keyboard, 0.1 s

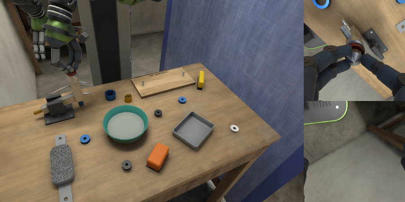R -424 457 755, 0 98 -18, 3 -18 -98, 126, tips 0 -75 146, 12 74 147, -12 74 147. L -241 372 522, 0 100 1, -35 1 -94, 11, tips 0 17 144, 12 -12 145, -12 -12 145. Camera 563, 4 70 71, 100 -6 0

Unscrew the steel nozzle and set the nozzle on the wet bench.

L> q11 x11
